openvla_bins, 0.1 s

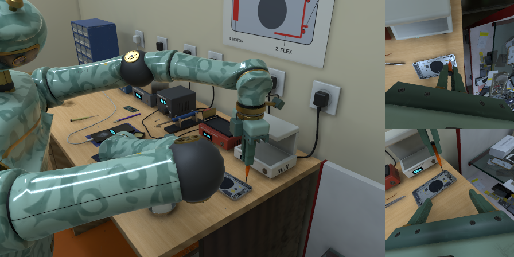R 9 138 776, 81 42 41, 21 44 -87, 90. L 139 76 793, 2 89 46, 27 44 -86, 10. Base. Camera 529, -2 -89 -46

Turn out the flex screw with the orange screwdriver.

128 128 128 128 128 128 209 128 128 128 129 165 147 0 128 128 128
